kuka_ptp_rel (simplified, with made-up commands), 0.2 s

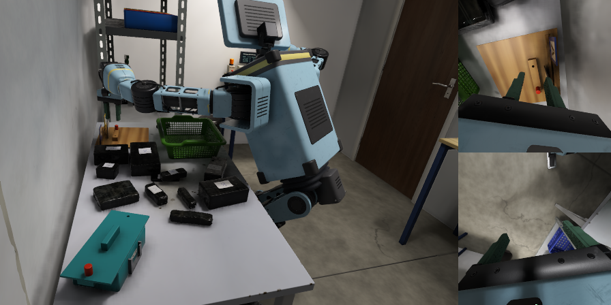R joints 27 108 17 121 -69 90 -146, 383 -415 977, 0 0 -100, 0 100 0, 110. L joints 116 33 -73 52 77 -98 -48, 668 349 869, -1 0 -100, 91 42 -1, 40. Torso joints 333. Base. Camera -478 1130 1343, 49 -76 -41, -81 -58 11

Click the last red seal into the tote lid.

R: PTP_REL {A1 0.41, A2 -0.11, A3 -0.03, A4 0.36, A5 0.02, A6 0.21, A7 0.31}
L: PTP_REL {A1 -0.06, A2 0.43, A3 0.09, A4 0.67, A5 0.09, A6 -0.04, A7 0.22}
SET_base({forward 30.0, left -26.5, turn_left 0.00})
